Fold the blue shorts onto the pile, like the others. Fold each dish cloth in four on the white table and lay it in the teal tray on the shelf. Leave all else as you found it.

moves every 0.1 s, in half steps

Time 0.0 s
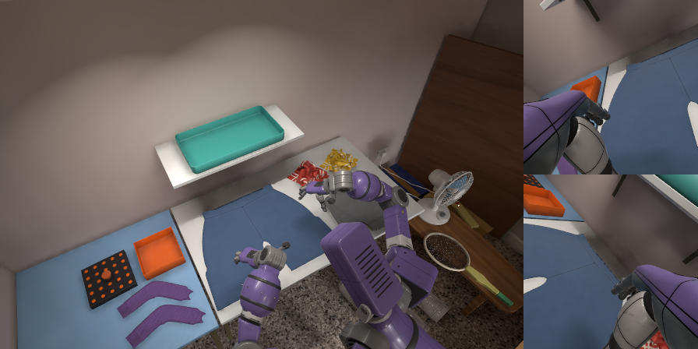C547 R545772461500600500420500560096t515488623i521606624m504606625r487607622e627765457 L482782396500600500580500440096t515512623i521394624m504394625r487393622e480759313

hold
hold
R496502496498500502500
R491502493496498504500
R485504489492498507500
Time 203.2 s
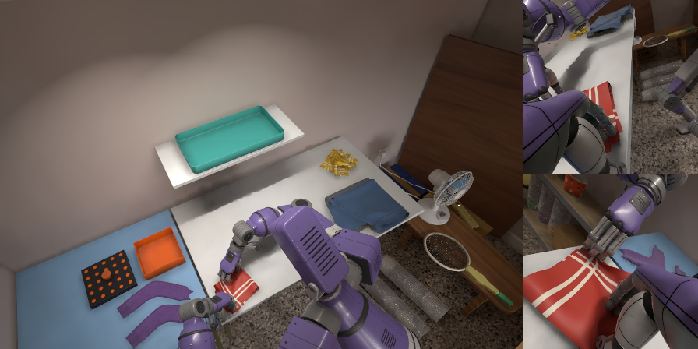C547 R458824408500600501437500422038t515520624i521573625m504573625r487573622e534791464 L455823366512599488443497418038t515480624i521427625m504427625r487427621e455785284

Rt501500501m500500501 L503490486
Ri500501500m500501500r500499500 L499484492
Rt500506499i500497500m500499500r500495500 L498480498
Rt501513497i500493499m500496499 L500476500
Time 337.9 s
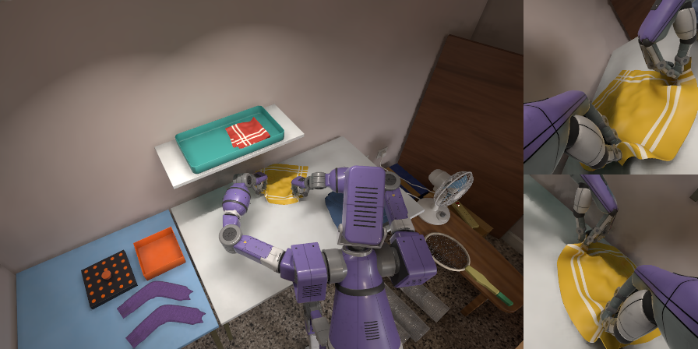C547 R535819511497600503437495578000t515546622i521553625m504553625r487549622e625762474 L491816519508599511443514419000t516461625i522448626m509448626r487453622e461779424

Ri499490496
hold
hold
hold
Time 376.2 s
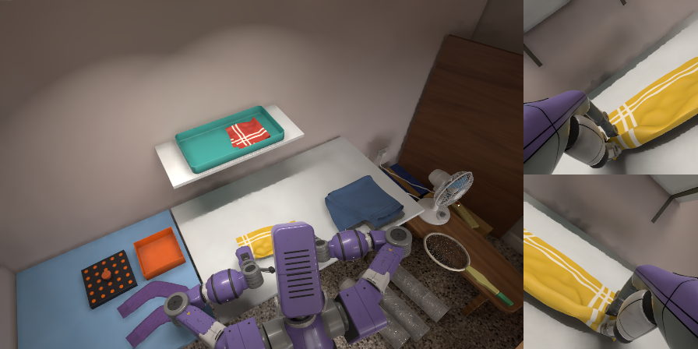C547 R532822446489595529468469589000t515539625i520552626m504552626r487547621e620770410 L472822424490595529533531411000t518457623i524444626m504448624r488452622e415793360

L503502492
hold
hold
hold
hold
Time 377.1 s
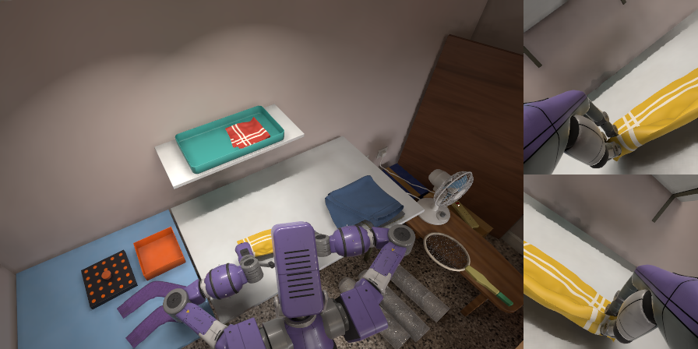C547 R532814445492597523467476591000t515539625i520552626m504552626r487547621e620766409 L473814424492597522533524409000t518457623i524444626m504448624r488452622e415789362

R498442500488500495500 L502442500488500497500e501454520
R500442498488500495500 L502442500488500497500e501454518
R500442496490500497500 L504444496490500497500e503452514
R502442494492500497500 L502444494490500497500e501440508
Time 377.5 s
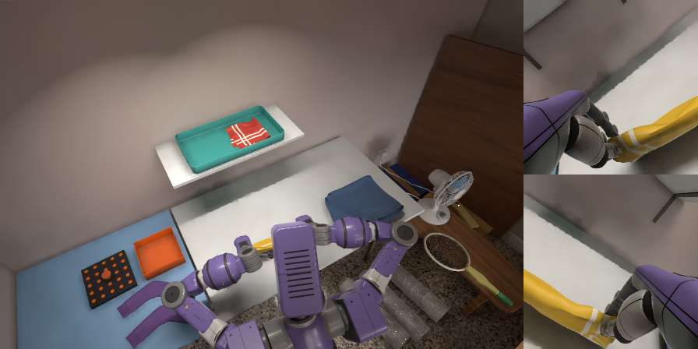C547 R532802444495599515466484593000t515539625i520552626m504552626r487547621e620759409 L473802423494599515534516407000t518457623i524444626m504448624r488452622e416780366

R501444492492500497500e496486500 L503442492490500497500e498434504
R503444490490500497500e494494504 L503442490492500497500e498436500
R503444488490500497500e492494507 L505444490492500497500i495521491e500436498
R503448490492500497500 L505448490492500497500e506440498
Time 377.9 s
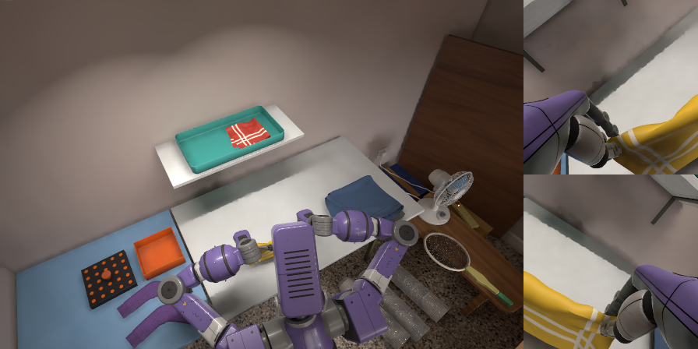C547 R533791442497600509466491594000t515539625i520552626m504552626r487547621e618756410 L474791421497600509534510406000t518457623i525444626m504448624r488452622e416766366

R502468494 L503468492494500498500e504462498
Le502482498
R500498500
hold
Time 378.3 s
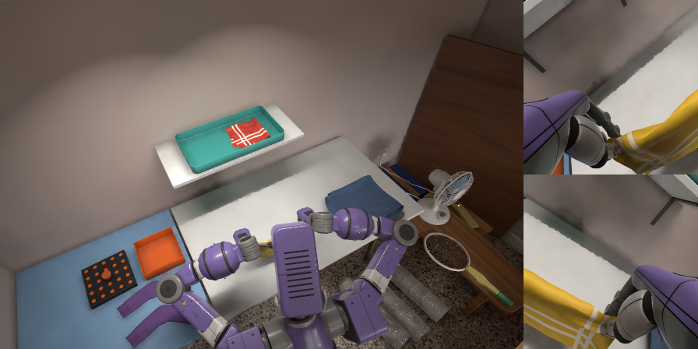C547 R533787441498600507466493594000t515539625i520552626m504552626r487547621e618755410 L475787420497600506534507406000t517456623i527446626m504448624r488452622e416761366

hold
hold
hold
hold
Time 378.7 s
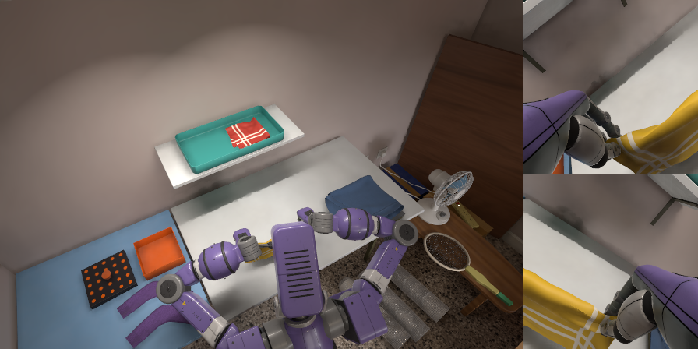C547 R533787441498600507466493594000t515539625i520552626m504552626r487547621e618755410 L475787420497600506534507406000t517456623i527446626m504448624r488452622e416761366

hold
hold
hold
hold
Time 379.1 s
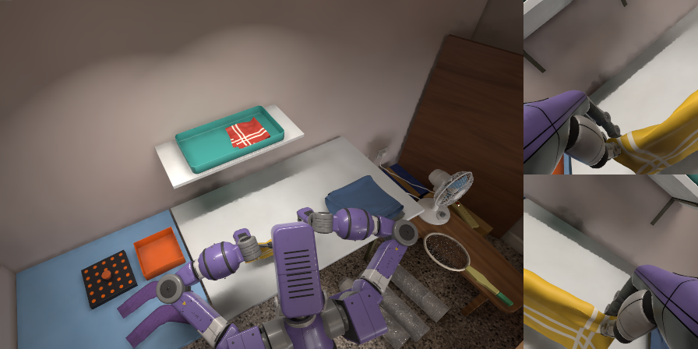C547 R533787441498600507466493594000t515539625i520552626m504552626r487547621e618755410 L475787420497600506534507406000t517456623i527446626m504448624r488452622e416761366

hold
hold
hold
hold
hold
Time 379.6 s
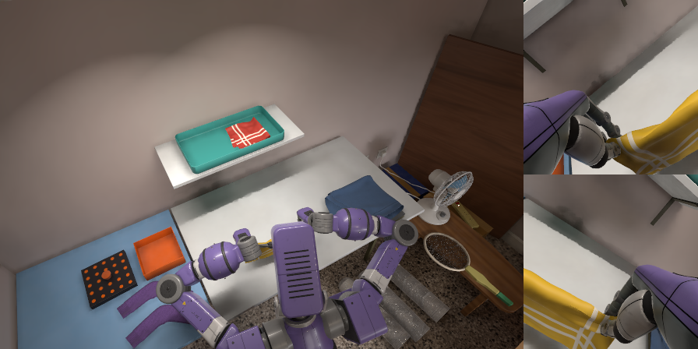C547 R533787441498600507466493594000t515539625i520552626m504552626r487547621e618755410 L475787420497600506534507406000t517456623i527446626m504448624r488452622e416761366

hold
hold
hold
R491508519496500498500 L493508521496500498500
R485516539492500497500 L487516541492500497500
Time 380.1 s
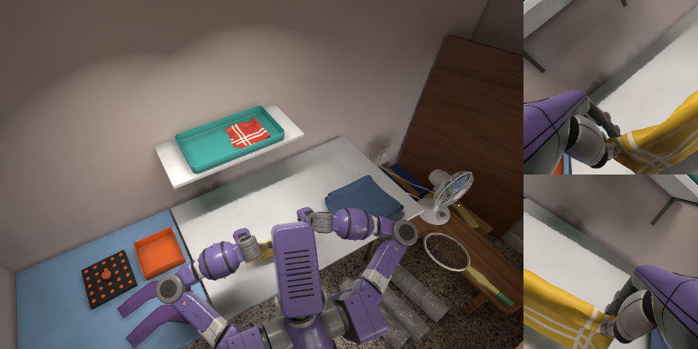C547 R533787442498600507466493594000t515539625i520552626m504552626r487547621e617755410 L474787420497600506534507406000t517456623i527446626m504448624r488452622e416761366

R480524550490500497500 L484522551490500497500
R481524547490500497500 L486524549492500497500
R483526541492500497500 L487526543492500497500
R483528541494500496500 L485528543494500496500
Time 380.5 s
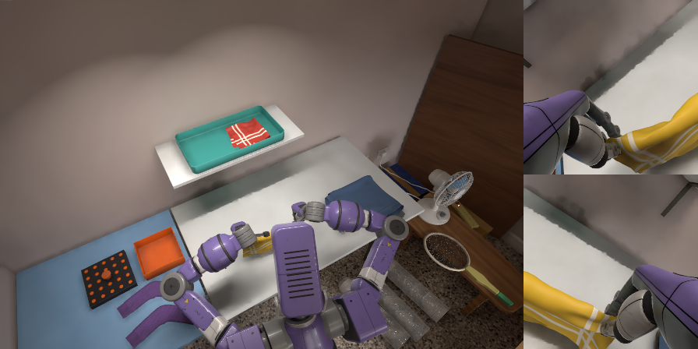C547 R529793452501600498466502594000t515539625i520552626m504552626r487547621e611756415 L471793431500600498534498406000t517456623i527447626m504448624r488452622e418765369

R485532541494500498500 L485530543494500496500
R485534543492500499500e477506516 L483534541494500496500
R487532541494500498500e473504516 L485534539494500498500
R487532539494500496500e475506516 L485534539494500498500
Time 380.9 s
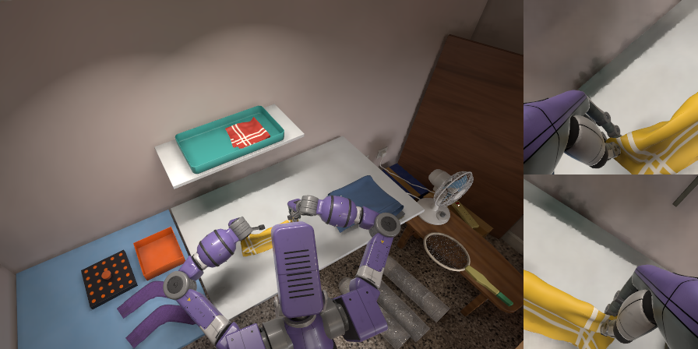C547 R526799460502600493466507594000t515539625i520552626m504552626r487547621e605758419 L468799438502600493534493406000t516456623i527447626m504448624r488452622e420769371

R487536537494500496500 L487536539494500498500
R487538537494500498500 L489536537494500496500
R488540535496500498500 L486540535
R486538535496500498500 L488538535496500498500
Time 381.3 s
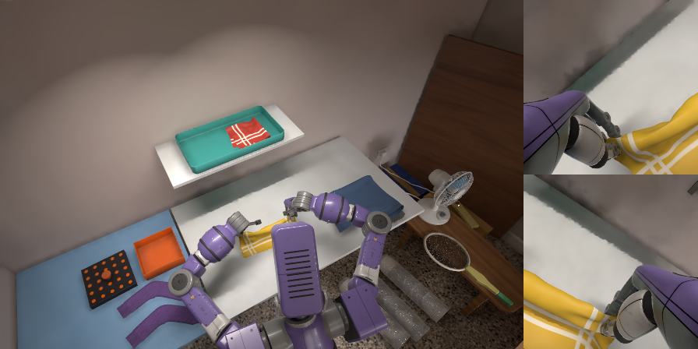C547 R523807468505599488466513593000t515539625i520552626m504552626r487547621e600760422 L465807447504599488534487407000t516456623i527447626m504448624r488452622e422772374

R487538537496500498500 L486538535494500498500
R487538537496500498500 L487536537494500498500
R487536539496500498500 L485536537496500498500
R487534539496500498500 L485536539498500498500e517508515
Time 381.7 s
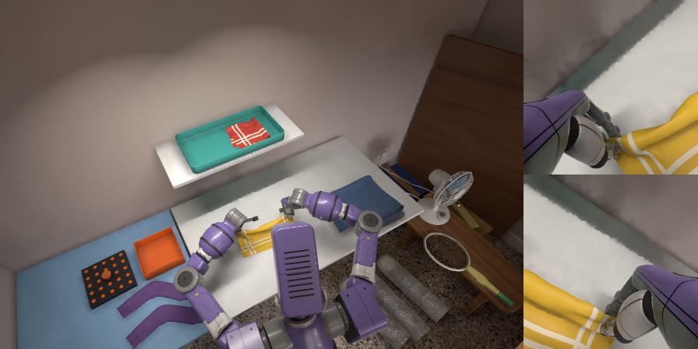C547 R520815476506599484466517593000t515539625i520552626m504552626r487547621e593764425 L462815455506598483533482407000t516456623i527447626m504448624r488452622e426775377

R487530541496500500500 L485532539498498498500
R487530541496500500500e465510511 L485528541498498498500
R485526543e459504511 L483526543498500498500
R485522543498500498500e453508511 L483524543498500500500
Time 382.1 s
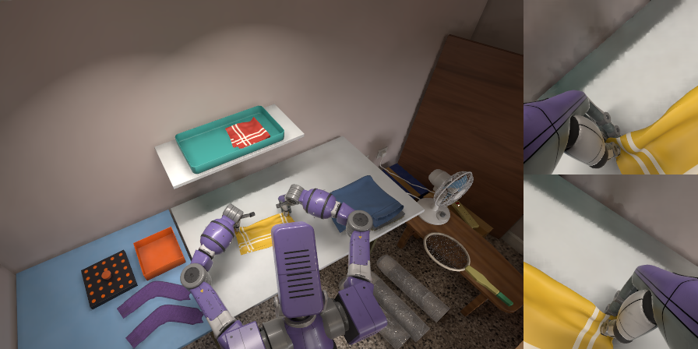C547 R518821484507598481466520592000t515539625i520552626m504552626r487547621e585766428 L459821463507598481534480408000t516456623i527447626m504448624r488452622e431777381

R490512529 L490514527498500500500
hold
L500498500
hold
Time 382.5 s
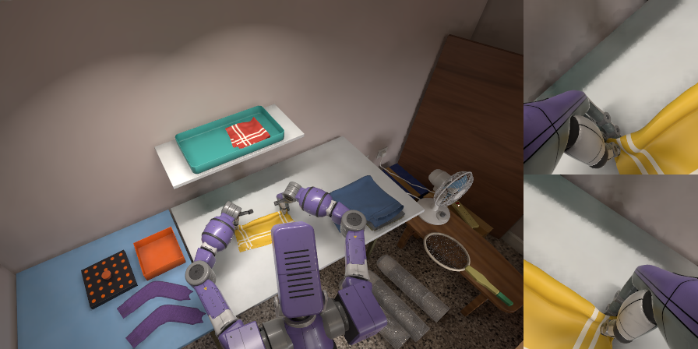C547 R516823488507598480466521592000t515539625i520552626m504551626r487547621e581767429 L458823466507598480533479408000t516456623i527447626m504448624r488452622e434777383

hold
R498500502504502502500 L498500504504500502500i493517492
R498500504506500502500t503521491i500489495m500497497r500506501 L498500506506500504500t501485493i493511495m501501499r499494500
R498500506506500502500t501500497i501506499m500511499r499518502 L498500506506500504500t500506500i496495499m500489501r499487501
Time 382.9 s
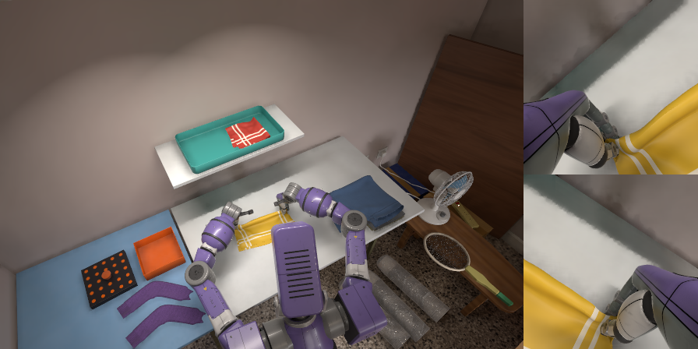C547 R516823488506598483466519592000t515539625i521552626m504552626r487548621e581767429 L458823467506598482534481408000t514456623i522445626m504448624r488452622e434777383

R499500508506500504500t500485499i500517500m500514499r500521501 L498500506506500502500t501521502i499486499m501487500r499475502
R496500506508500503500t500480500i499520499m500519500r500519500 L496500506508500501500t501524502i499482499m500485500r500482500
R496500506508500503500r501511499 L498500506508500501500t500520501m500488500
R496500506508500501500t500492501i500507500 L498500506508500503500t500508500i500494500r501496498
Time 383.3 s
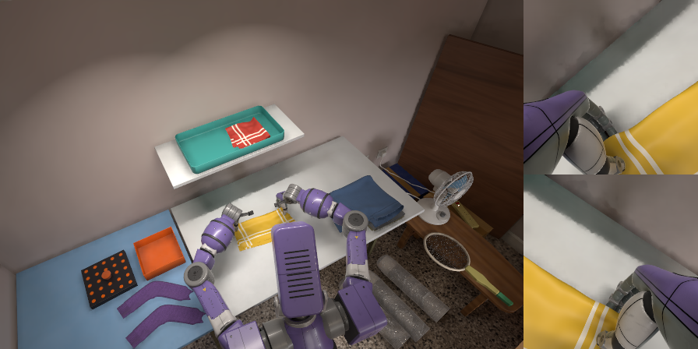C547 R515823490504599488466513593033t515523624i521571625m504570625r487571622e583768428 L457823469505599488534487407033t515477624i521428625m504431625r487430622e433778382

R499500508506500502500m500502500 L499498508508500503500
R497500508506500504500t500501500 L497498508506500504500t500499500
R497498508506500504500i500499500 L496498506506500502500
L498500504
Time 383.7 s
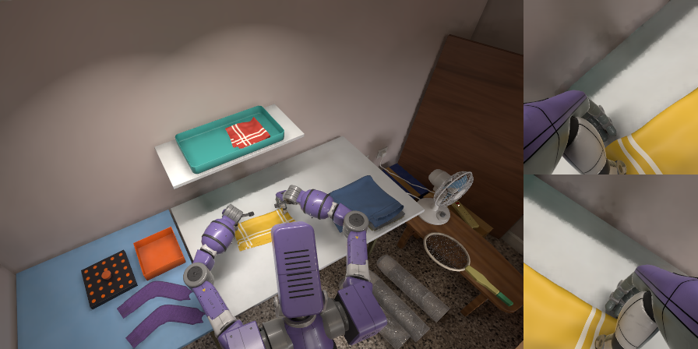C547 R515823492503600492466508594036t515521624i521572626m504572625r488573622e583768428 L456823471503600493534492406036t515479624i521428625m504428625r488427621e432778382

R500500502502500500500
R500500500
hold
R500496500t500497500i500503500m500503500r500503500 L500496500t500504500i500497500m500497500r500496500
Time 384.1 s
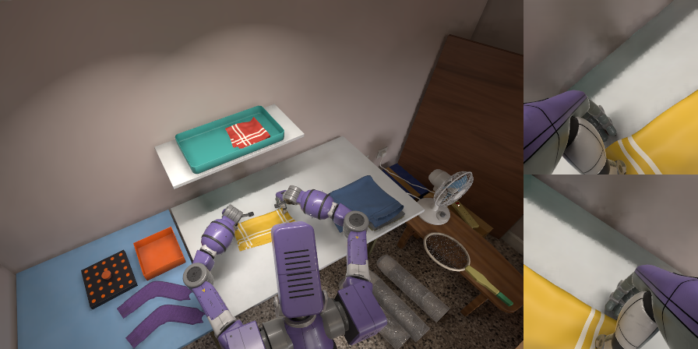C547 R515823492503600493466507594035t515522624i521572626m504572625r488573622e583768428 L456823471503600493534493406036t515478624i521428625m504428625r488427621e432778382

R502484504504500502500t500491500i500509500m500508500r500509500 L496482502502500502500t500509500i500491500m500491500r500491500
R502468506506500502500t500486500i500514500m500514500r500514500 L494468504506500504500t500514500i500486500m500486500r500486500
R504460506506500502500t500484500i500516500m500515500r500515500 L494460502506500504500t500515500i500485500m500485500r500485500
R504460502504500502500m500511500 L496460496504500502500t500511500
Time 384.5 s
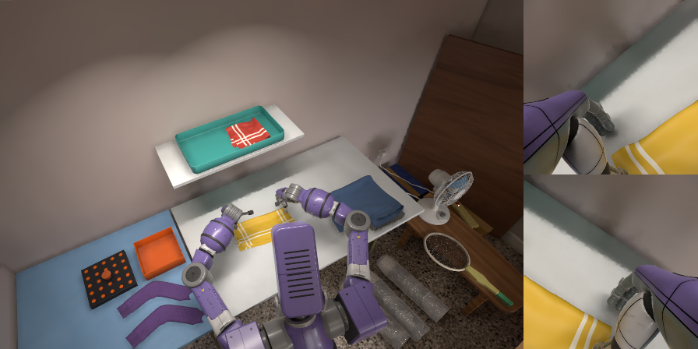C547 R515817493502600497466504594061t515509624i521585626m504585625r488586622e585766428 L455817471501600496534496406062t515491624i521415625m504415625r488414622e431776382

R508462497504500502500 L495462492504500502500
R507462491 L499460490
R509460487502500502500e520478493 L501462484504500500500e485478489
R511462485502500502500 L501464482
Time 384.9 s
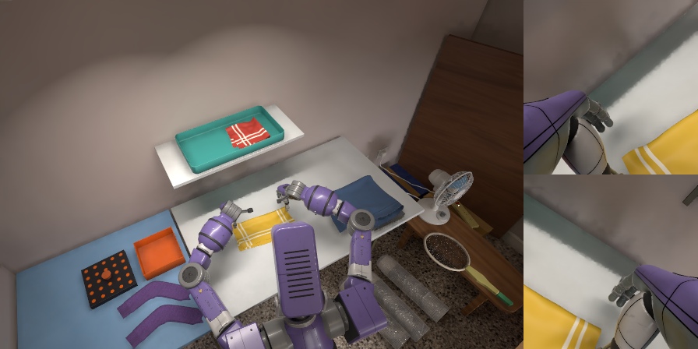C547 R517809492500600499466501594073t515503624i521591626m504591625r488591622e588763427 L455809469500600499534499406072t515497624i521410625m504410625r488409622e429773380

R507478489 L499476486502500502500
R504494496
R500500500500500500500
hold
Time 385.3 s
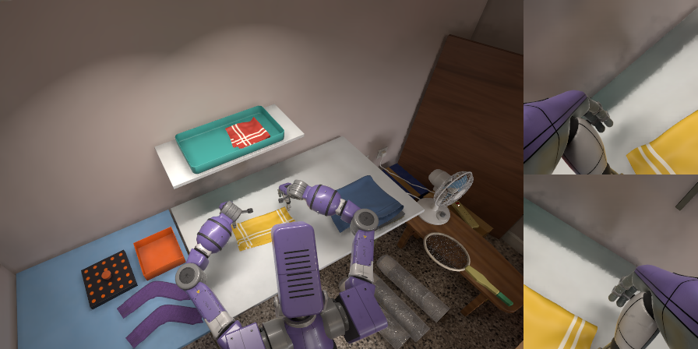C547 R518806490500600500466500594073t515503624i521591626m504591625r488591622e590762426 L455806468500600500534500406072t515497624i521410625m504410625r488409622e428771379

R498500498500498500500t500505500i500499500m500497500r500498500 L500500498500502498500t500495500i500503500m500503500r500503500
R492500495500488500500t500510500i500493500m500492500r500492500 L501500482500514498500t500494500m500501500r500505500
R483500487500478500500t500512500i500489500m500488500r500489500 L497500462500526500500t501481499i499510500m500505500
R477500482500472500500t500505500i500490500m500495500r500495500 L497500454500532500500t500498500i500501500m500501500
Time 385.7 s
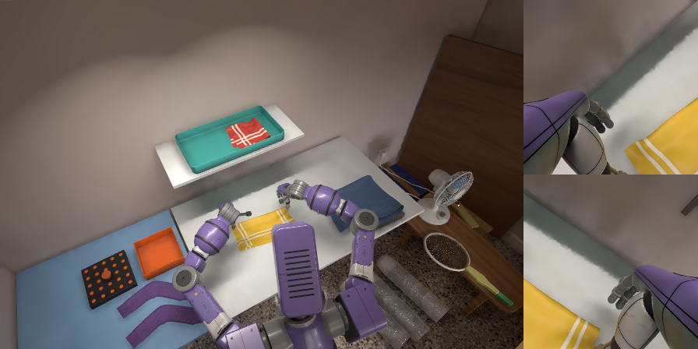C547 R516806489500600500459500591058t515511624i521585626m504584625r488584622e590762426 L455806464500600500525500403062t515490624i521414625m504412625r488413622e424772375

R474500480500470500500t500504500i500496500m500495500r500495500 L499502452500534500500i500501500m500503500
R472500480500470500500m500499500 L501500456500532500500
R470500478500470500500t501515498i500493499m500495499 L501500458498532500500
R468502476500468500500t500501500i500498500m500499500 L501500458498534500500
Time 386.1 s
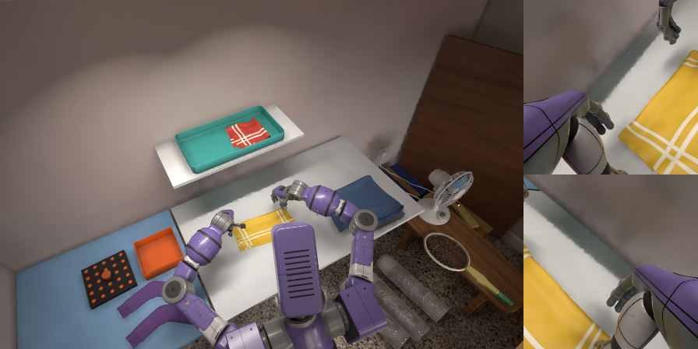C547 R510806485500600500440500580047t515517624i521579626m504579625r488579622e589763427 L455806454500600500502500400062t515491624i521415625m504414625r488414622e416774367

R466502476500470500500t500513498i500491499m500495499 L503500458500534498500
R466500476500470500500t499493501i500502500m500501500e488498503 L503500460500532498500
R464498475500470500500m500501500 L505500462498532500500e480498469
R462498473500472500500 L507500463498534500500
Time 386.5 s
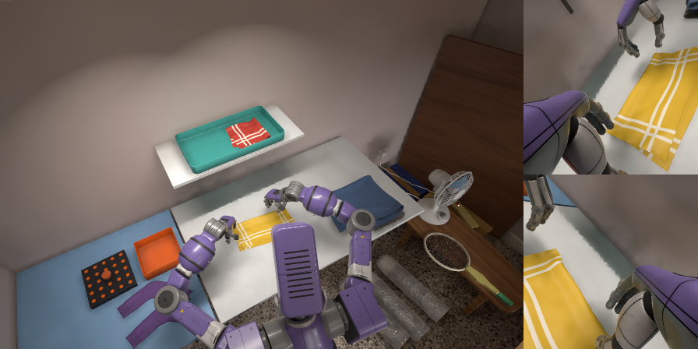C547 R503806480500600501423500564043t515519624i521576625m504578625r488579622e586763427 L456806446500600500478500403062t515491624i521415625m504415625r488414622e411775360

R462500471498472500500 L510500465500534500500
R462502471498470500500t500499500 L510502465500532498500
R460500471500470500500 L512500467500532498500
R458502469500470502500 L514500467498532500500
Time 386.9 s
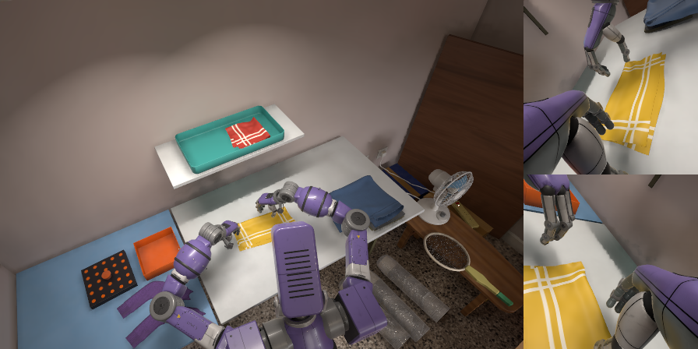C547 R495806473500600500411500546048t515515624i521578625m504578625r488579622e582765428 L458806438500600501455501411062t515491624i521415625m504415625r488414622e409776355

R458502469500468500500 L516502469498530500500
R454504467500466500500 L516504471498530500500
R449506464500466500500 L516506471500530500500
R447508462498468500500 L516506471500528500500
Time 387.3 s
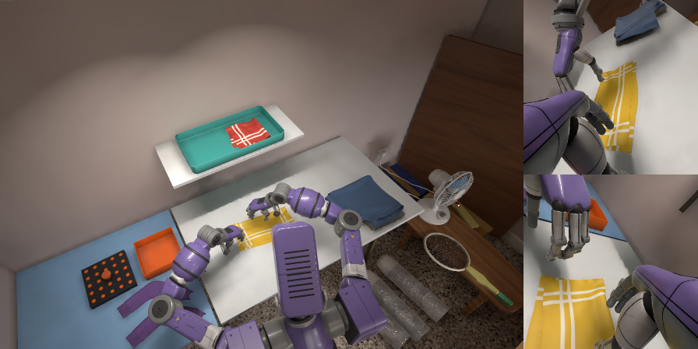C547 R485807466500600500403500524048t515515624i521578625m504578625r488579622e575767430 L461807432500600500436500423062t515491624i521415625m504415625r488414622e408777353

R445508462500468500500e452504503 L516508471500528500500
R443510460500468500500e450504502 L518510473498528500500e498504496
R441510458500468500500e446508500 L518512473498528498500e500502498
R439512454500466500500e442512496 L520512474500528498500
